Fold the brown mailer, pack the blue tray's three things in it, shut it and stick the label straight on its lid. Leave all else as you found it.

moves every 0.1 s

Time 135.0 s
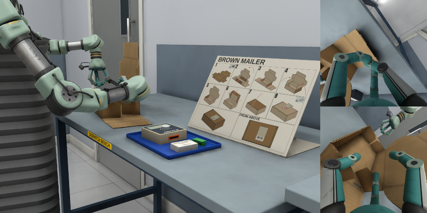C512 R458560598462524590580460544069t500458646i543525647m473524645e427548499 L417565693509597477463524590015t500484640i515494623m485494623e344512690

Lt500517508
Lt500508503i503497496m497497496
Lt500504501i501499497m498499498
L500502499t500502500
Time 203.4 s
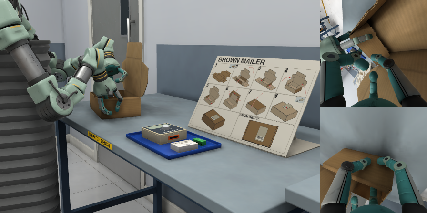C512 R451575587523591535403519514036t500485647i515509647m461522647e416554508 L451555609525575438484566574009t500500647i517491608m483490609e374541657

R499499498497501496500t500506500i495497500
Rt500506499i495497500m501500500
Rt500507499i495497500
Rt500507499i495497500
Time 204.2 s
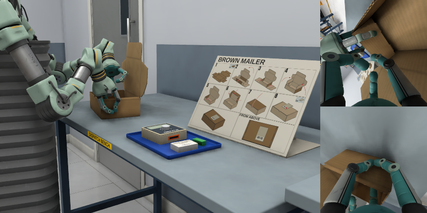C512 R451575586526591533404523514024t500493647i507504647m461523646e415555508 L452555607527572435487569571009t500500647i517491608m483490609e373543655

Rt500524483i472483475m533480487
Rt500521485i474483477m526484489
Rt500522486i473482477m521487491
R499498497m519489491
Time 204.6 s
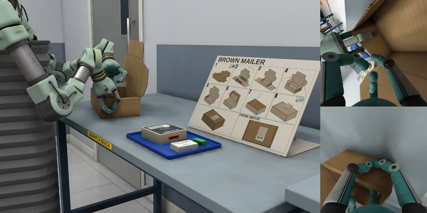C512 R451575586527591532404523514009t500497644i504505645m476514643e415555509 L452555607527572435487569571009t500500647i517491608m483490609e373543655

hold
hold
Ri473481476
hold
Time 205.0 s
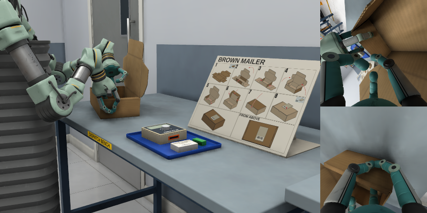C512 R451575586527591532404523514009t500497645i504506646m476514644e415555508 L452555607527572435487569571009t500500647i517491608m483490609e373543655

hold
R499500499
R499501499 L502499497501502500500
R499503499 L515499487504508498500
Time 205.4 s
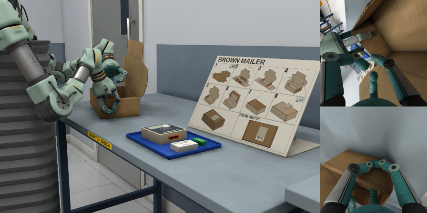C512 R451575586527591532404523514009t500497645i504506646m476515644e415555508 L452555607526572435487569571009t500500647i517491608m483490609e373543655

R499503500 L528499475508514496500
R499504500 L534501467510515495500
R499505501 L531504466509513496500e542491470
L520504475506508498500e528495476
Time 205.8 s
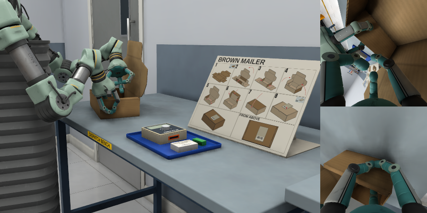C512 R450575586527591533404523514009t500497645i504506646m476514643e415555508 L461556599520576438501563578009t500500647i517491608m483490609e386540649

R498504501 L510502486
R498504501
hold
hold
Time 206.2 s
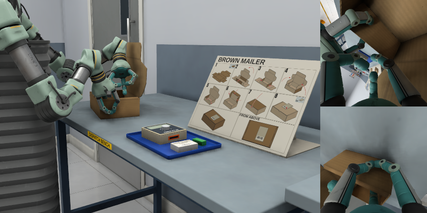C512 R450576586527591533404523514009t500497645i505505646m476514643e415555508 L463557595518578440504561579009t500500647i517491608m483490609e390539645

hold
hold
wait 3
L499504500
L499510499
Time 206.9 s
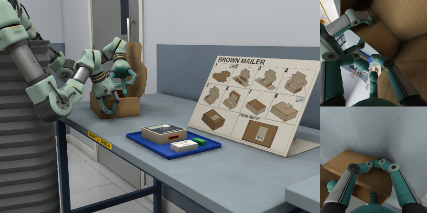C512 R450576586527591533404523514009t500497645i505505646m476514643e415555508 L463557595519578440504561579009t500500647i517491608m483490609e389540645

L499513499
L499512499
L499511500
R499503501 L499511500t500501500
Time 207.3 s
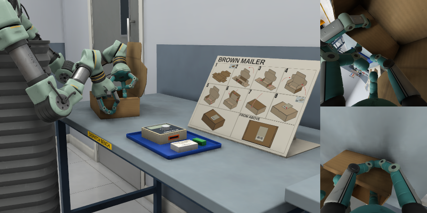C512 R450576586527591533404524514009t500497645i505505646m477513643e415555508 L463561595519577440504561579011t500497646i517491608m483490609e388541644

Rm517490492 L499512500
R499503501 L498513499
L498514499t500507504
L497515499
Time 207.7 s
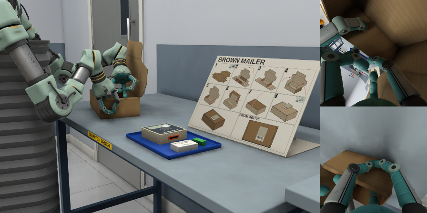C512 R450576586527591532404524514007t500497645i505505646m478512643e415555508 L464563596519577439504561579016t500490640i517491608m483490609e387542643

L497513499
Lt500515509
Lt500517511
Lt500519512
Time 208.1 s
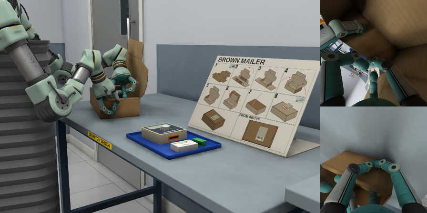C512 R450576586527591532404524514006t500497645i505505646m480512642e415555508 L464565596519577439504562579018t500487637i517491608m483490609e387543642

Lt500521513
Lt500523514
L497508499t500525515
Lt500527516
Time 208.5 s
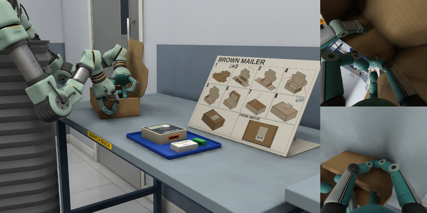C512 R450576586527591532404524514006t500497645i505505646m480511642e415555508 L464565595519577439504562579018t500488638i517491608m483490609e387543642

Lt500529516
Lt500531516
Rm512493494 Lt500533516
Lt500535517
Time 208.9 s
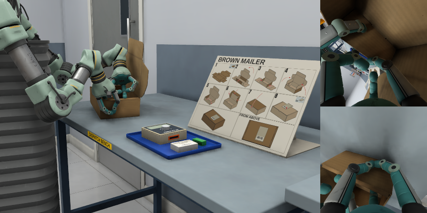C512 R450576586527591532404524514005t500497645i504505646m482511642e415555508 L464564595519576438504562578017t500489639i517491608m483490609e387543642

R498502503 L497505500t500537517
L497499500t500539517
R498503504t500524485i471480475m512492493e496501502 L498493500t500541516e504497501
L499489500e505495501
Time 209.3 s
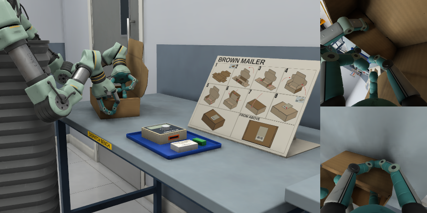C512 R450576586527591532404524514004t500497645i504505646m483510642e415555508 L463562595519576438504562578012t500496645i517491608m483490609e388542643

L501488498t500539513
Rt500524484 L503490495
R498503502 L503494494
Lt500523505
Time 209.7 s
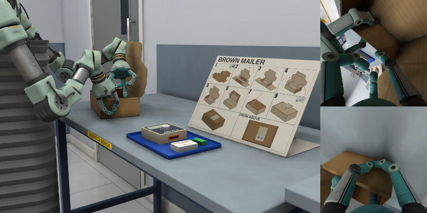C512 R450576586527591532404524514004t500498646i505506646m482511642e414555509 L463557593519577439504561579018t500514654i517491608m483490609e390540644

Lt500518503
Lt500514502
Lt500513502
hold
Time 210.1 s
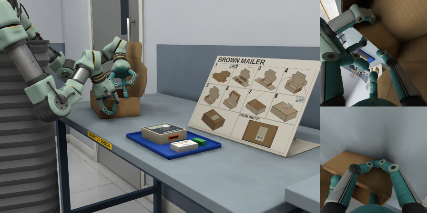C512 R450577586527591532404524514004t500498646i505506646m482511642e414555508 L464557593519577439504561579020t500517653i517491608m483490609e390539643

Lt500506502
L500499500t500504501
L500494500t500501501
L499488500t500499500
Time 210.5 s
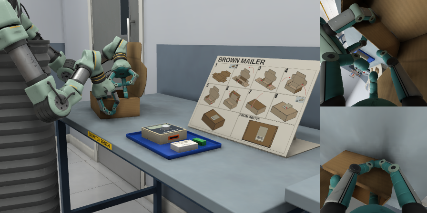C512 R450577586527591532404524514005t500498646i505506646m482511642e414555509 L464556593518578440504561579021t500518654i517491608m483490609e391539644

L499483499t500497499
R498502501 L499487500t500488495
L499496500t500486494
L499505500t500487494
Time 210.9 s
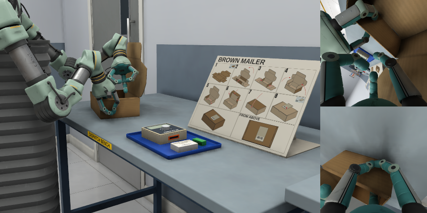C512 R450577586527591532404524514005t500498646i505506646m482511642e414555509 L464553593519578440504561579013t500505649i517491608m483490609e392537645

L499509499
L499508499
hold
hold
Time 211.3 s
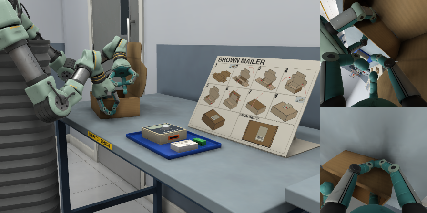C512 R450577586527591532404524514005t500498646i505506646m482511642e414555509 L464556593518578440504561579009t500500646i517491608m483490609e391539644

hold
hold
L498505501
L498510502e496507493
L497514502
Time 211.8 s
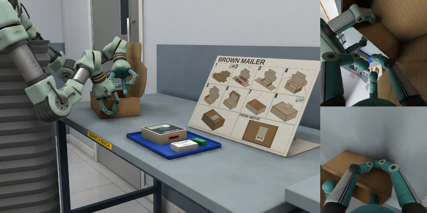C512 R450577586527591532404524514005t500498646i505506646m482511642e414555509 L464557593519578440504561579009t500500646i517491608m483490609e390539644

L498514502
L498512502
L498511503
L498510503
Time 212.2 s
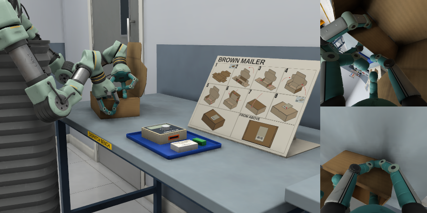C512 R450577586527591532404524514005t500498646i505506646m482511642e414555509 L463561594519577440504561579011t500498645i517491608m483490609e388542642

L498512502t500503502
L497513502
L497514502
L496516502t500508505
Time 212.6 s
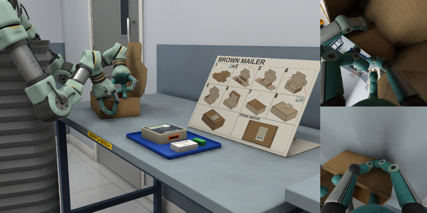C512 R450577586527591532404524514005t500498646i504506646m482511642e414555509 L464563595519577439504561579016t500490640i517491608m483490609e387542642

L496516501t500513508
L496515500t500516510
Lt500522513
Lt500525515
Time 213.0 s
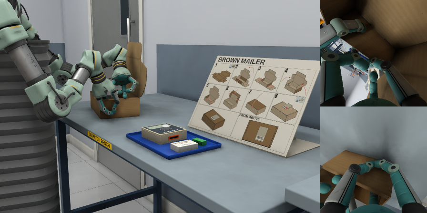C512 R450577586527591532404524514005t500498646i504506646m482511642e414555509 L464565596520577439504562579020t500485636i517491608m483490609e387543642

L495511499t500528516
Lt500530517
Lt500532517
hold
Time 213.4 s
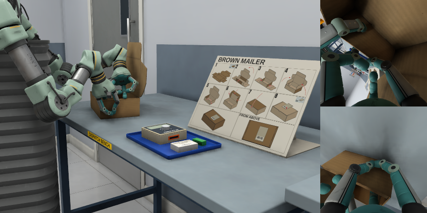C512 R450577586527591532404524514005t500498646i504506646m482511642e414555509 L464565596520576439504562578018t500486638i517491608m483490609e387543642

Lt500534516
Lt500536516
Rt500523484i471480475m513492493 Lt500537517
Rt500519488i476483481m508495496 L496516500t500538517
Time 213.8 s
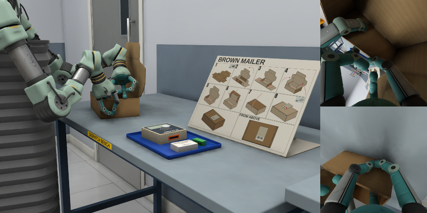C512 R450577586527591532404524514005t500498646i504506646m482511642e414555509 L464564595520576438505562578017t500489639i517491608m483490609e387543642

R498503501t500516490i479485485m504497498 L497519501t500539516
Rt500514492i482486487m501499499 L497522502t500542517
R498504501t500512493i484487489m499500500 L497524502t500543517
R499504502t500511494i486488491m498501501 L497526503t500545518
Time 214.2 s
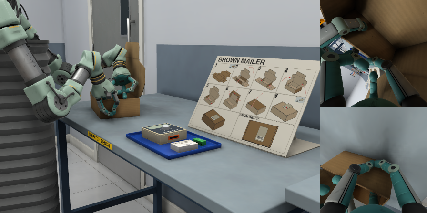C512 R450577586527591532404524514006t500497647i504506647m480511643e414555508 L464565596520576438505562578018t500488638i517491608m483490609e387543642

R499504502t500512494i485488491 L498528503
Rt500512495i486488492m499501501 L497528502
Rt500511495i487489492m498502501
R500502502t500510495i488489493m497502501 Lt500554522
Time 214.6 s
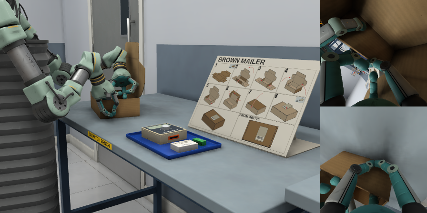C512 R450578586527591532404524514008t500497648i504506648m478512644e414555508 L464566596520575437505563578021t500483635i517491608m483490609e386543641

Rt500508496i489490494m496503501 Lt500551522
Rt500507497i491491495m495503501 Lt500555523
Rt500506497i492492495m495503501 Lt500552522
Ri492492495m496502501 Lt500556523
